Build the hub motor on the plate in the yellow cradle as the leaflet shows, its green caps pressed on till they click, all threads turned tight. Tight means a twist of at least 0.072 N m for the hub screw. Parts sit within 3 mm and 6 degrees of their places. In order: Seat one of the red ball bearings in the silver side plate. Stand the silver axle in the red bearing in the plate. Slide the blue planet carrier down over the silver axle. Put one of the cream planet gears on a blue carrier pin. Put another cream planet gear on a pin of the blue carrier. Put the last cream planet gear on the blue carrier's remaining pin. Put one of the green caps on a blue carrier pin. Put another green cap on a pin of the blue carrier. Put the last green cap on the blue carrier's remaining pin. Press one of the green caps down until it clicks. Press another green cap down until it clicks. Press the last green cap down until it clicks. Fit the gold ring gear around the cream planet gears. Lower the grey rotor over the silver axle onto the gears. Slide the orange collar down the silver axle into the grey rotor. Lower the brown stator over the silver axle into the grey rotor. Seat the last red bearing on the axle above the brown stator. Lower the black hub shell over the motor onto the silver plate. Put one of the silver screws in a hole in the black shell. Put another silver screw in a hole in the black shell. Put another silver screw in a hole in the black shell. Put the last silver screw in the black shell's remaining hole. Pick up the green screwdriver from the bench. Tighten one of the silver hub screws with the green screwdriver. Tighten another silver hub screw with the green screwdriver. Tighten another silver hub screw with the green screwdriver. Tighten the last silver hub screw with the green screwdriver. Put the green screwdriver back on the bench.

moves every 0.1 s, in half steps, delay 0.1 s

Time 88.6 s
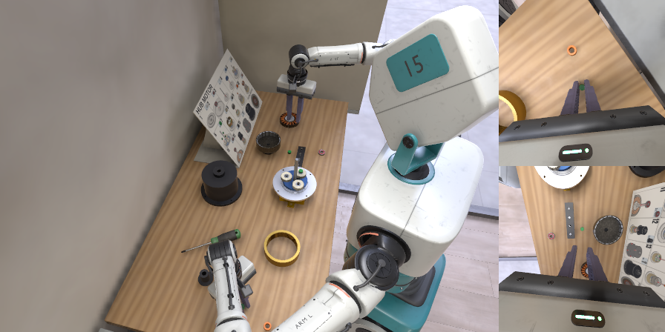C549 R530727505500600500409500541025e605659501 L480763341515598485429500429014e487674281

L508456517e495484509
L514448531e489476518
L526446551500502500500
L535448568
L540454580499504498500
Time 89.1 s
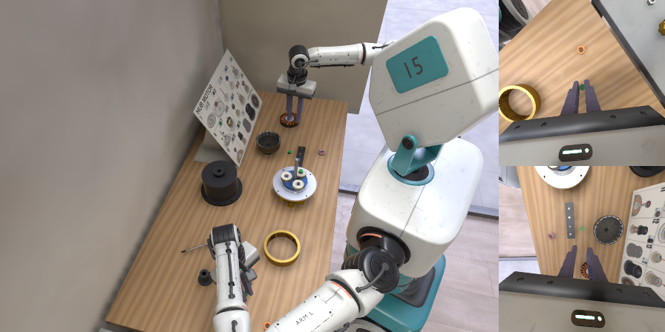C549 R530727505500600500409500541025e605660500 L483751348514598486429500430014e485670285

L542460582501504498500
L543466584501504498500
L543470586500504500500
L545472587502506501500
L544474589502506499500e487472594
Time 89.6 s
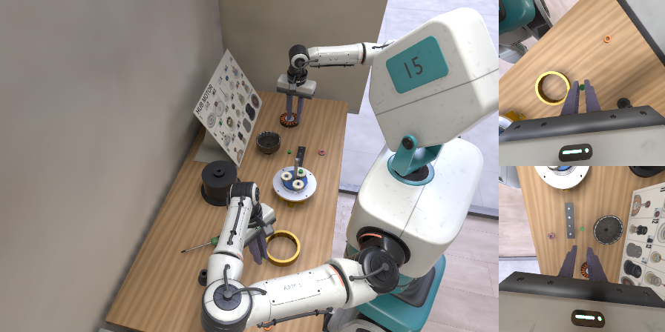C549 R530727505500600500409500541025e605660500 L495740371514598484426499433014e476661308

L544476589502506499500e494472598
L544478589502506499500e500480598
L545480587500506500500e507484595
L545480587500504500500e515486597
L544480589502504501500e521488591
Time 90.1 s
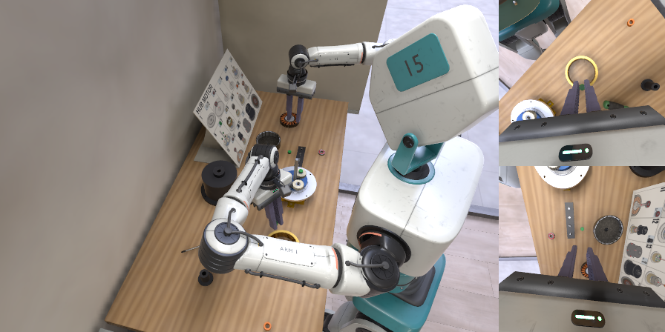C549 R530727505500600500409500541025e605659501 L508733395513598483422499437014e476654337

L544482589502506499500e526492588
L542484588e532494588
L544484589502504501500
L543486584502504501500
L539490577
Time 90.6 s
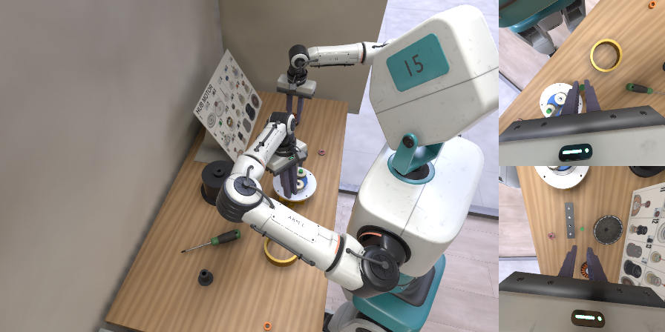C549 R530727505500600500409500541025e605659501 L521728420512598482420499441014e484652363

L532496565502502501500
L525504552
L516518533
L506530514e508510515
L501536504e501510504
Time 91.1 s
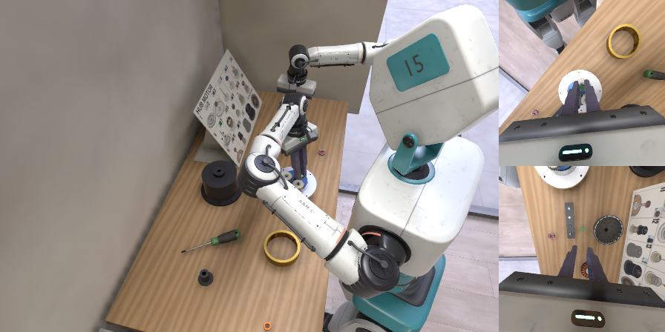C549 R530727505500600500409500541025e605659501 L529729436512598483418499442014e494655378

L500534500
L500520500
L500506500
hold
hold
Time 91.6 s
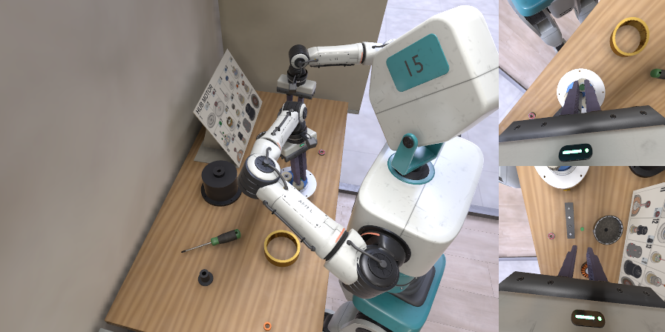C549 R530727505500600500409500541025e605659501 L529735437512598483419500442014e494658379

L498510499
L498520499
L498524499
L500518500
L500510500
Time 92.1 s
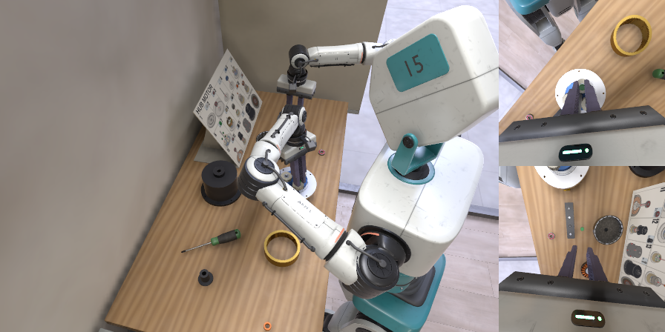C549 R530727505500600500409500541025e605659501 L529739436512598483419500442014e494660379

L500504500
hold
hold
L500502500498500499511
hold
hold
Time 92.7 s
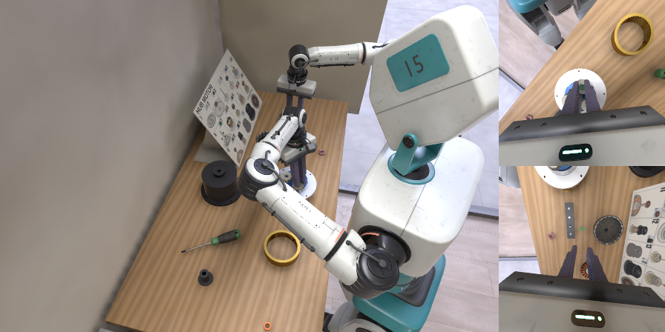C549 R530727505500600500409500541025e605659501 L529740436512598483418500442014e494660379

hold
hold
hold
R499506498500504500510 L500490500
R498518493500512500500 L500470500
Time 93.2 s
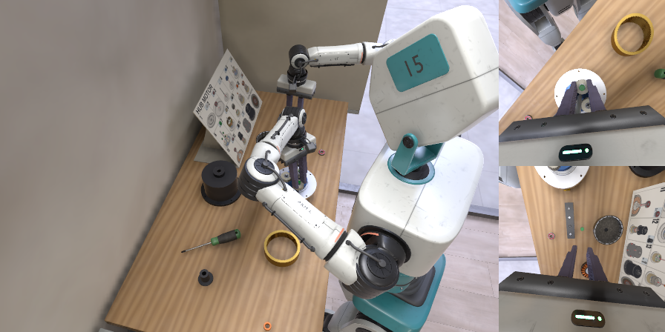C549 R530727505500600500409500541025e605659501 L529740436512598483418500442025e494660379

R497528489500520500500 L498456499
R497530487500528500500 L498454493502500501500
R497530487500534500500 L491460479e488470474
R497528489500538500500 L480470459502500501500
R497528489500538500500 L471480438505500504500
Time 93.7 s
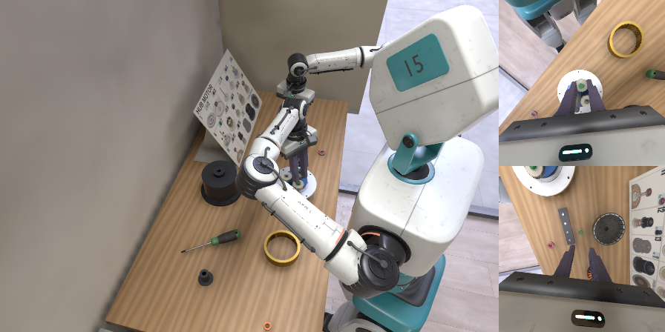C549 R529734502500600500420500560035e604661501 L528730434511598484418500442025e493655376

R497528489500538500500 L463488422507500506500
R499528489500538500500 L458492410509500506500e458478403
R499530489500536500500 L457494407509500506500e461482392
R499530489500536500500 L457498407509500506500e468490390
R496530491499538502500 L457502407509500506500e475498385
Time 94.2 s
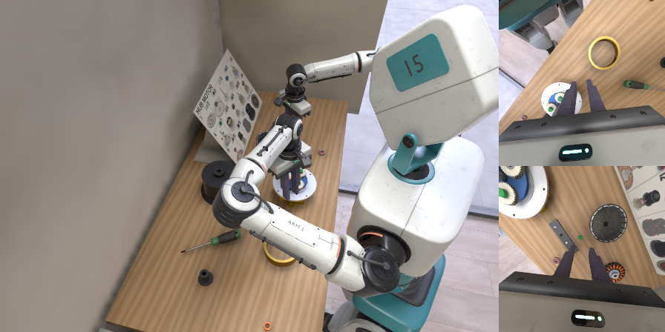C549 R529742499500600500447500585035e603664501 L518726413506599492418500442025e481649351

R498528491500538500500 L460502412509500506500e484504390
R498530491500538500500 L465502424505500505500e493508405
R498530493500538500500e494502498 L471502440503500505500
R499530496500536500500 L479502455
R499528498500532500500 L487502472499500502500
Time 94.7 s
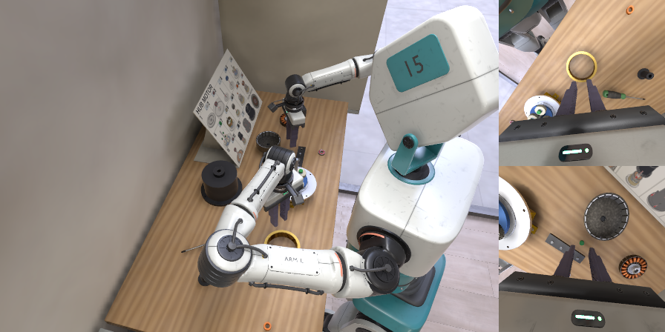C549 R528750497500600500481500598035e601666501 L508727391501600500418501442025e477650323

R499532498500524500500 L493502488
R501524498499514502500 L499500498
hold
R500500500
hold
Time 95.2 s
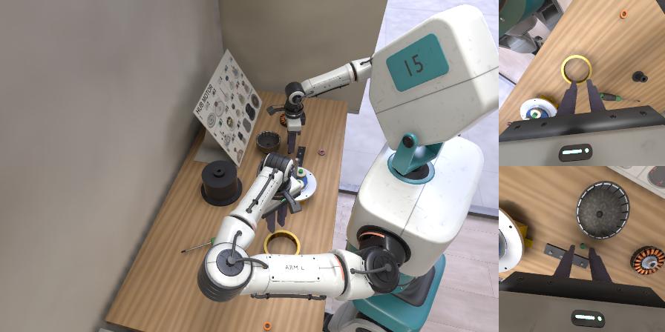C549 R528757496500600500500500600035e600668501 L506727387500600500418500442025e477651318

hold
hold
R498518501
R495534503
R496536501
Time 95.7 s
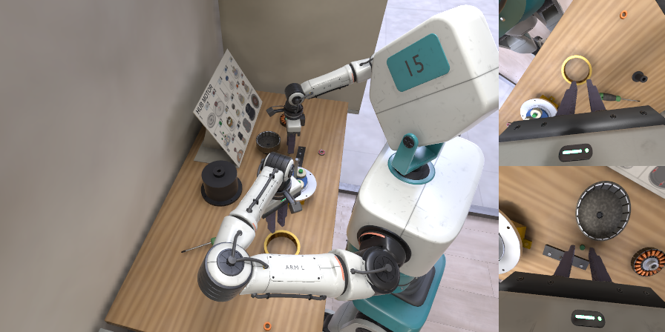C549 R527759496500600500500500600035e599669501 L506727387500600500418500442025e477651318

R500526500
R500514500
hold
R500500500
R500500500501500498465
hold
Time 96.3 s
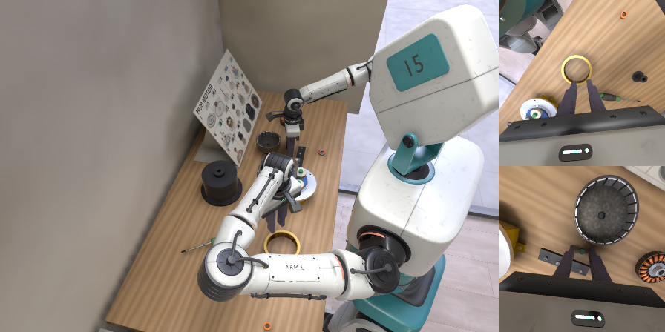C549 R527764496500600500500500600035e598672501 L506727387500600500418500442025e477651318

hold
hold
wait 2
R500498500
R500486500
R499470498
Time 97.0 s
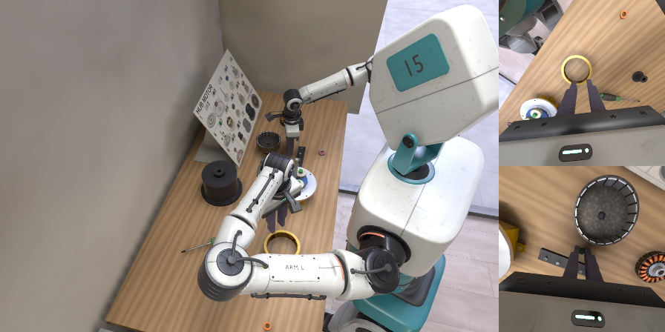C549 R527764496501600500500500600014e597672501 L506727387500600500418500442025e477651318

R499454487
R498446477500498500500
R493440459
R490440439500498500500
R490446425500496500500e480466488
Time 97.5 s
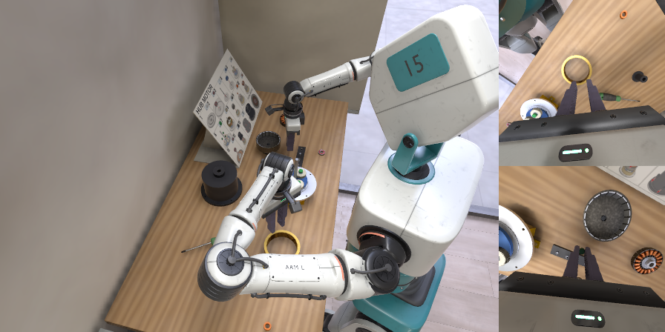C549 R526751491500600500499500600014e598666500 L506727387500600500418500442025e477651318

R488454416498494499500e471466484
R486462413
R487466411500496500500
R487470411500496500500
R486474413498496499500
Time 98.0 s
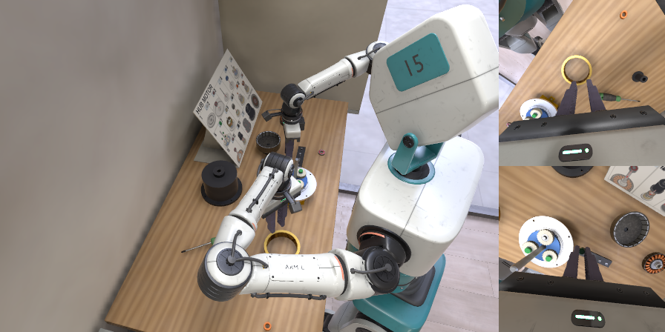C549 R522739468500600501495499600014e591658496 L506727387500600499418500442025e477651318

R488482424498496499500
R490490437
R494502455500498500500
R495510472
R497510487
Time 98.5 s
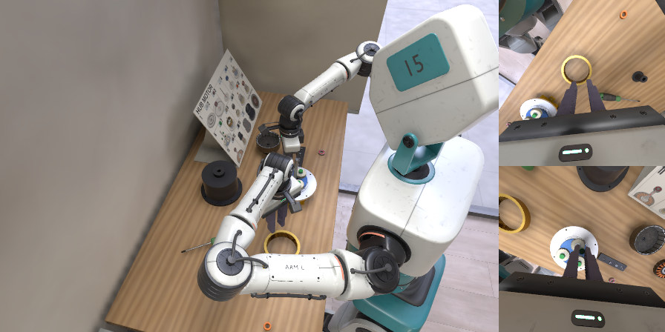C549 R519735449500600501492499600014e581655490 L506727387500600500418500442025e477651319

hold
hold
R500500500
R500502500
R500510500
R500520500
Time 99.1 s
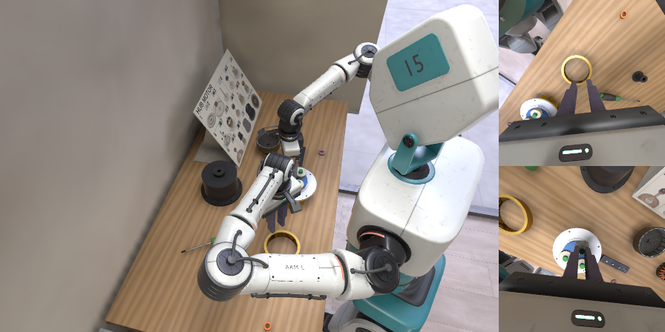C549 R519736447500600500492500600014e579655489 L506727387500600500418500442025e477651318

R500522500
R500518500
R502510501
hold
hold
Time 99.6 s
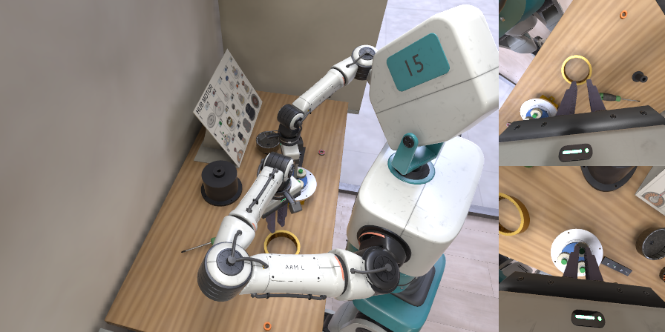C549 R519741447500600500492500600014e579657490 L506727387500600500418500442025e477651318

hold
R500502500498500499511
hold
R500502500500500500500
hold
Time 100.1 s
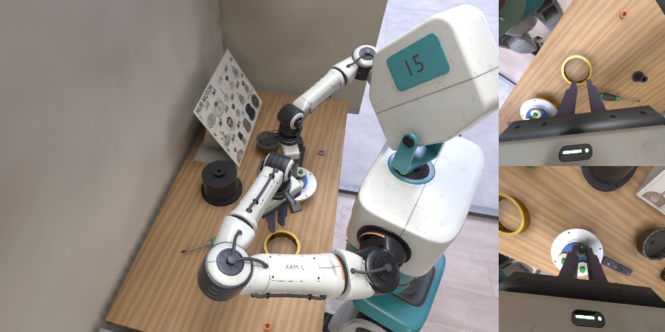C549 R519741447500600500492500600025e579657490 L506727387500600500418500442025e477651318

R500490500
R500474500e504480495
R500470500499502496500
R502476499499506489500
R500484500497508482500
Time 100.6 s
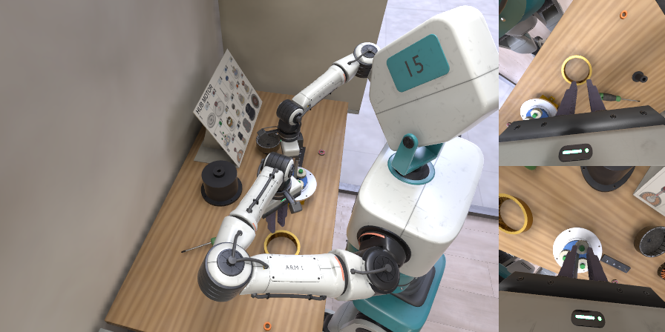C549 R519737447501600500492500600025e579655489 L506727387500600500418500442025e477651318

R498492501496510478500
R498504499497508482500
R500516500498504491500
R500518500
hold
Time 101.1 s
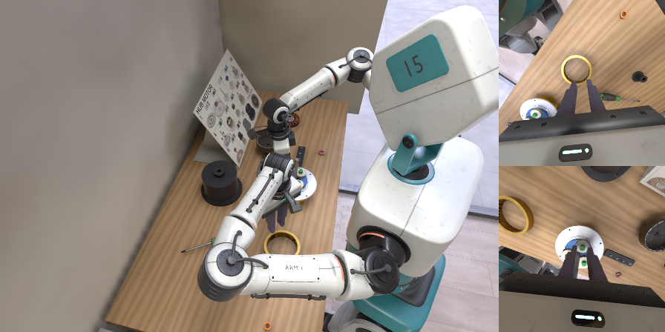C549 R519737447516599496500504600025e573656485 L506727387500600500418500442025e477651318

R500502500500500500500
hold
R499500502500500500475
hold
R500500500
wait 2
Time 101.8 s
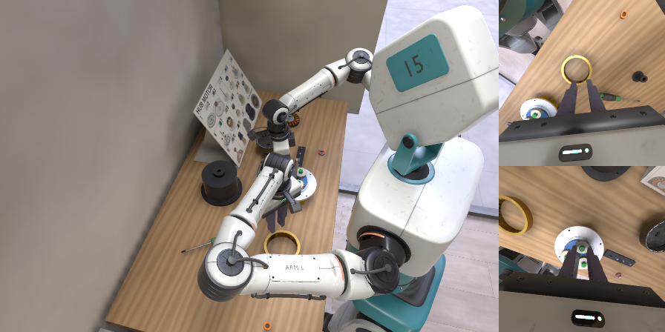C549 R519737447516599496500504600014e573657485 L506727387500600500418500442025e477651318

hold
R498504499
R498510501499500498500
R496514501499500496500
R494516500499500496500
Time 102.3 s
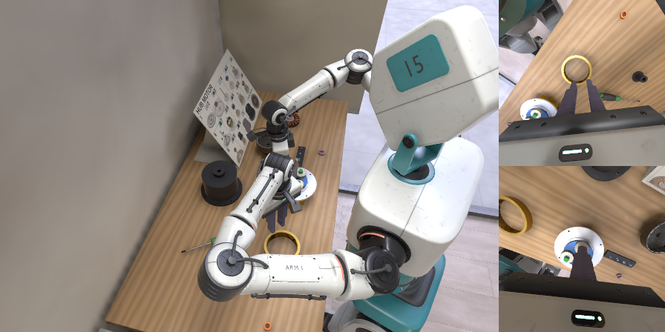C549 R519739447517598495500505600000e573658485 L506727387500600500418500442025e477651318

R496518501499500496500
R500520500499500496500
R504526501499500496500
R506532500499500496500
R506532500
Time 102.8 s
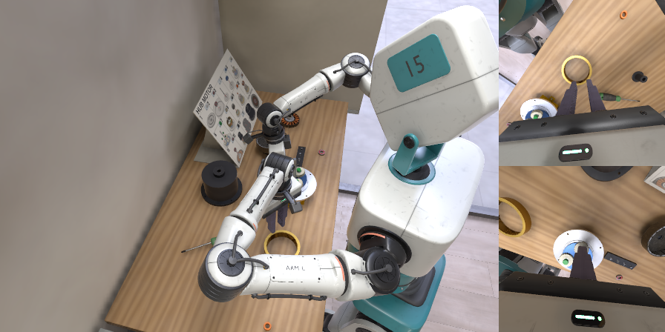C549 R517740448520598495500505600000e570660484 L506727387500600500418500442025e477651318

hold
hold
R509536498
R511542499
R511544499
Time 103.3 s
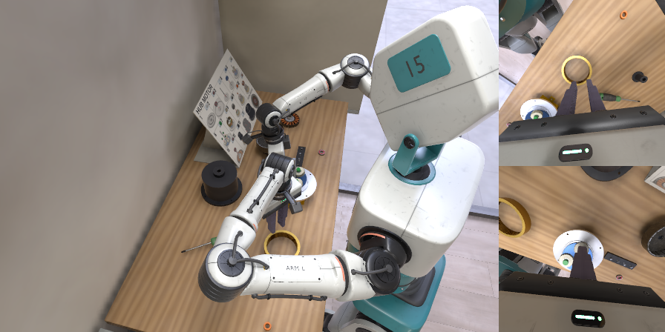C549 R517741448520598495500505600000e569660483 L506727387500600500418500442025e477651318

R511546499
hold
hold
R513546497
R513548497
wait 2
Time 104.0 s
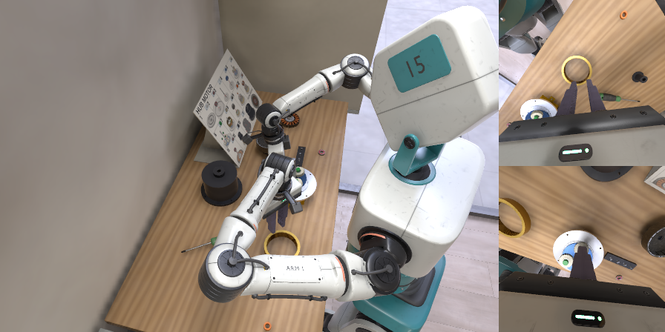C549 R517741448520598495500505600000e569660483 L506727387500600500418500442025e477651318

hold
R511524499
R506500500
R508480494
R506466485501500502500
R497468466506498508500
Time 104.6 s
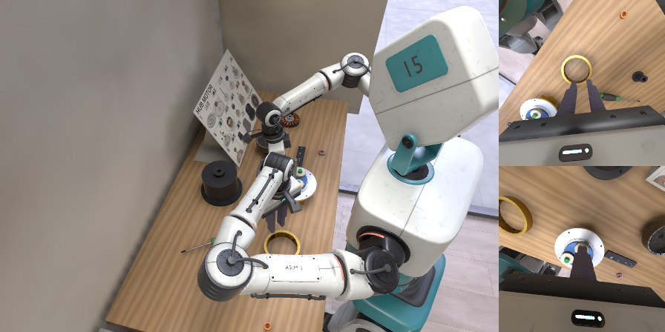C549 R518738447521598495500505600000e570660483 L506727387500600499418500442025e477651318

R493482448509498513500
R503494451514498518500
R518500465519498522500
R537502485519500522500e522458502
R549504501515500521500
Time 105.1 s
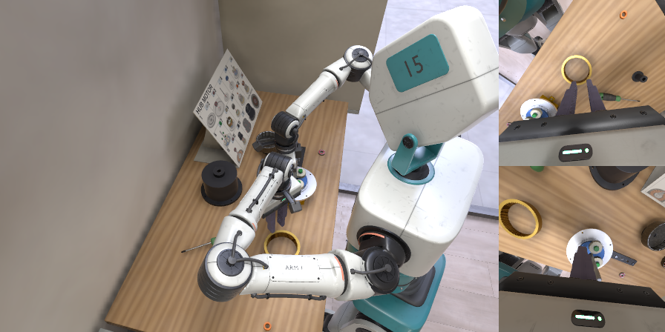C549 R519734436508599507498494600000e569652480 L506727387500600500418500442025e477651318

R545512510510500515500
R532520511506500508500
R515520504505500504500
R505518497504500501500
R502516494504500499500
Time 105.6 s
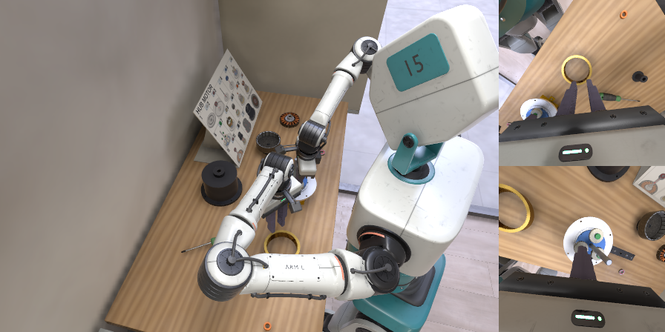C549 R529738437495598517500483599000e575646483 L506727387500600500418500442025e477651318

R502516494504500501500
R501520498504500501500
R501524502504500501500
R501528504
R500534506502500499500
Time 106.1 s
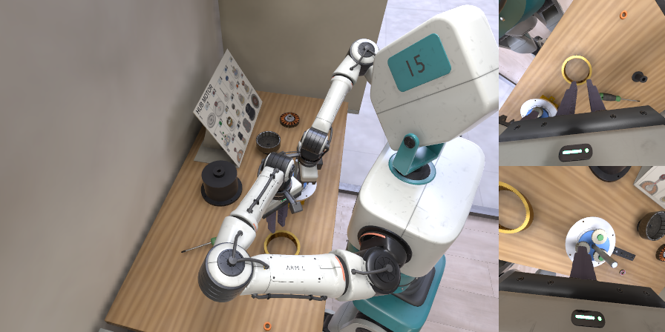C549 R529740436493598521500479598000e572647480 L506727387500600500418500442025e477651318

R499540510
R499546512
hold
R500546515
hold
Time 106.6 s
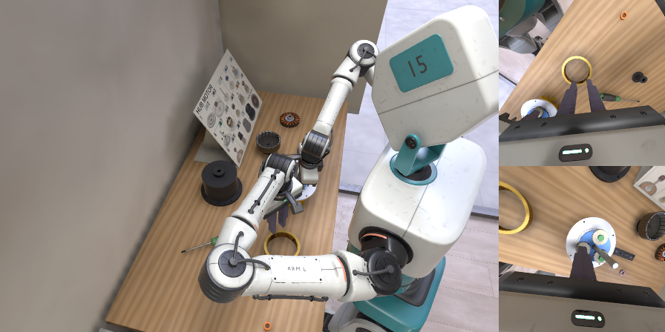C549 R529741435492597522500478597000e571647479 L506727386500600500418500442025e477651318

hold
R501520511
R502496509
R506478510497500497500
R513466512496500499500
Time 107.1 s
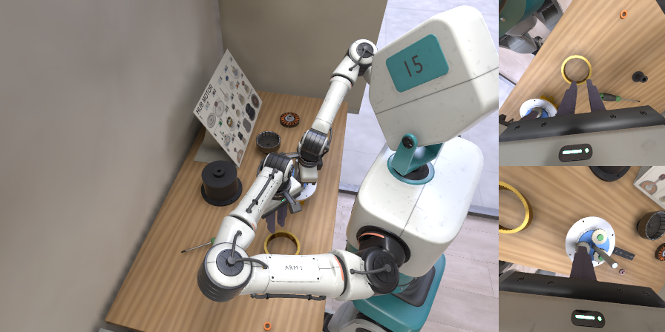C549 R529739436494597521500479598000e572647480 L506727387500600500418500442025e477651318

R533470515491500502500e551484533
R546484521485500502500e575496552
R540494530476498504500e591520562
R520500534472498505500
R494502538472498503500
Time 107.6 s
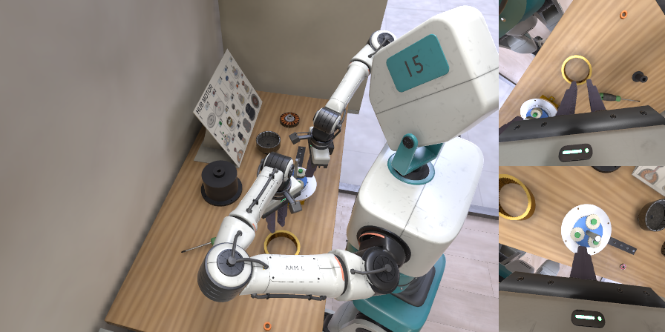C549 R538734442491599506500494600000e589646491 L506727387500600500418500442025e477651318

R472506540475498501500
R468512533481500503500
R477518523489500503500
R489520511495500503500
R498518506497500503500
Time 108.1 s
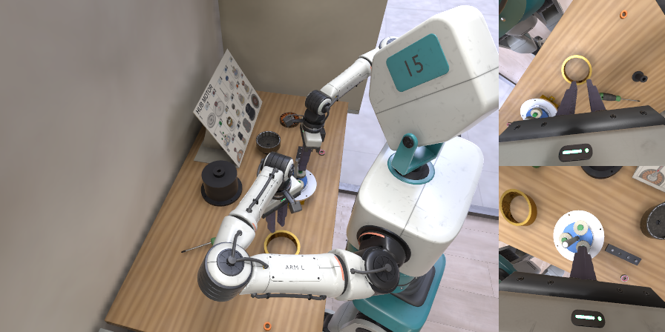C549 R532737451488599488499512599000e602657499 L506727387500600500418500442025e477651318

R503516505497500503500
R505518505
R501520502498500501500
R501524498497500503500
R501530498
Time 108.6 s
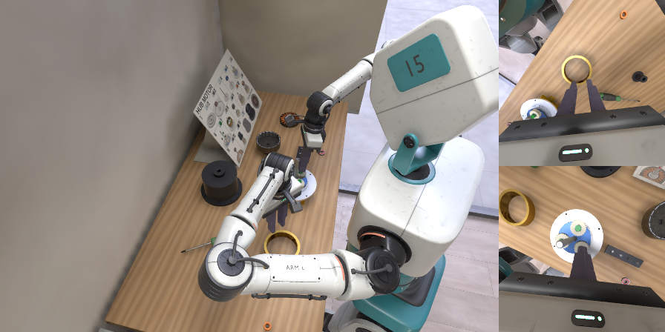C549 R533740452485598485498515599000e605660501 L506727387500600500418500442025e477651318

R499536496498500499500
R497540495
R496548493
R496548493
R495504503500500500510
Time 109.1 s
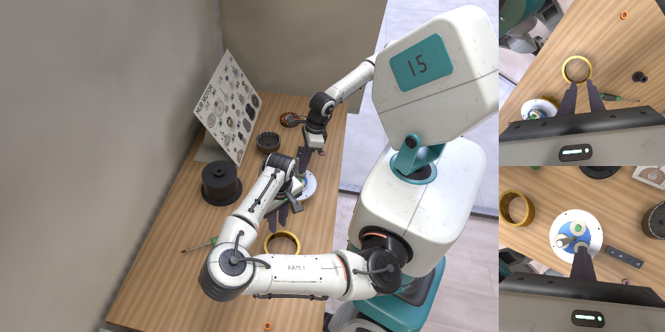C549 R533741452483597485498515599000e606661501 L507727387500600500418500442025e477651319

R495504503500500500505
hold
hold
hold
R501504498 L499504502500500500540
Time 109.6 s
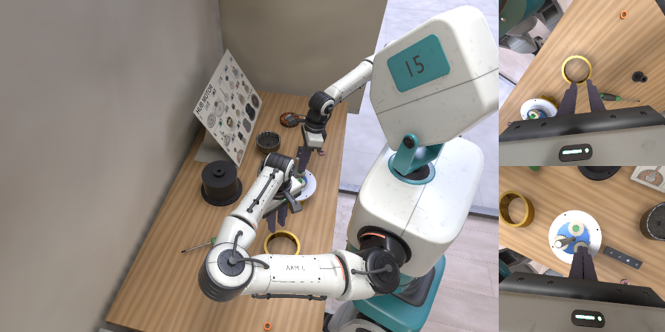C549 R532740453483597485498515599000e607661501 L506727387500600500418500442025e477651318

R501488498 L506520502500502500540
R499470502 L513536499500504500540
R499462520501500498500 L517554498500504500540
R497464541503500497500 L521566499500506500540
R495472565504500493500 L520570501500508500540
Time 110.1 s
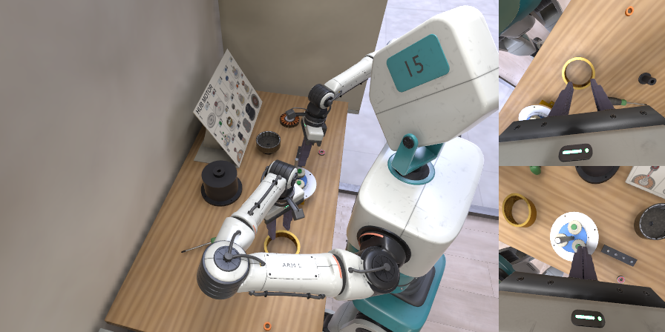C549 R532734456484598486498514599000e608659501 L509736387500600499417500444055e476654321

R493478585506502491500 L516568502500508500540e489528524
R494484598509502490500 L510556501500508500540e493520519
R496490605511502489500 L504540499502504501540
R496494607511500489500 L502520501502502501540
R492496604511500489500e483492495 L500506500500500500523
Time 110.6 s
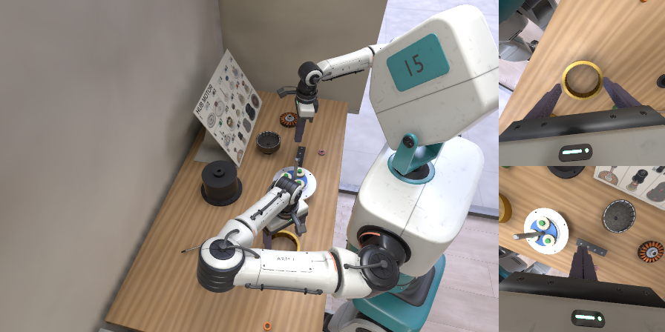C549 R531729481493599493500507600000e610658501 L512751387500600500414500450115e474661327

R494498592509500490500
R495498579508500492500
R496500561
R497500543505500497500
R498500522
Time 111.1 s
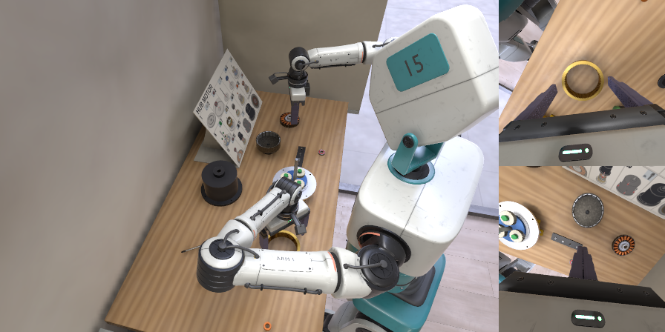C549 R530728502500600498500502600000e605658500 L512752387500600499414500450128e473661327

hold
hold
hold
L498514501
L494530500
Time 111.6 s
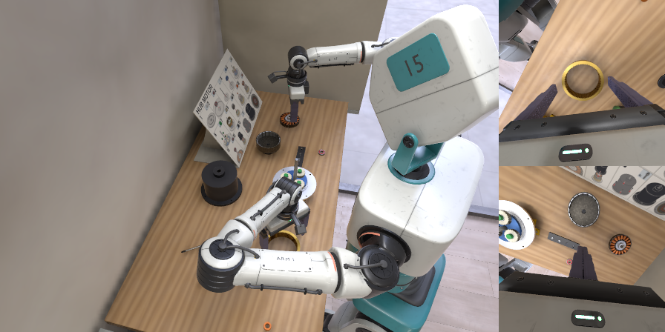C549 R530728505501600500500500600000e604658500 L512752387500600500414500450128e473661327

L496538501
L500540500
L500532500
L500522500
L500512500
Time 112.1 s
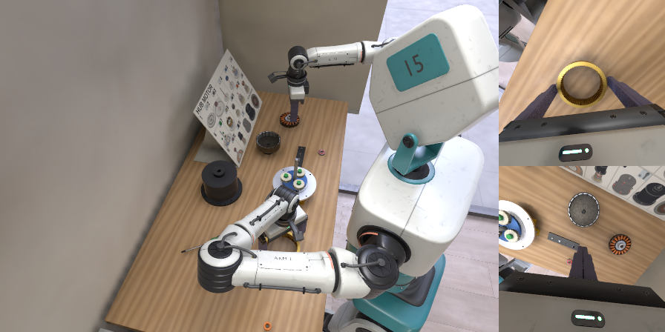C549 R530728505501600500500500600000e604658500 L511761387500600499414500450128e473666329

L500504500
hold
L500500500501500498460
L500500500501500498460
L500500500500500500460
hold
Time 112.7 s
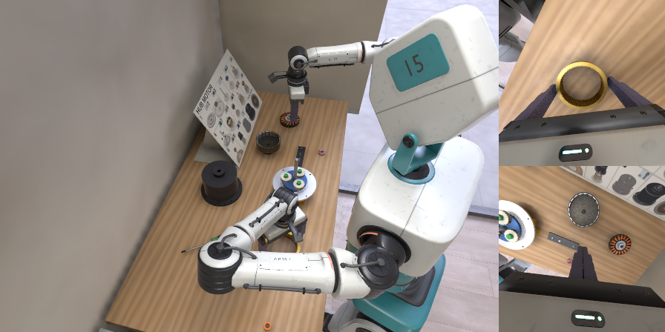C549 R530728505501600500500500600000e604658500 L511762387501600500414500449128e472668329

hold
L500500500500500500460
L500498500500500500490
L500482500500500500490
L500464500500500500490
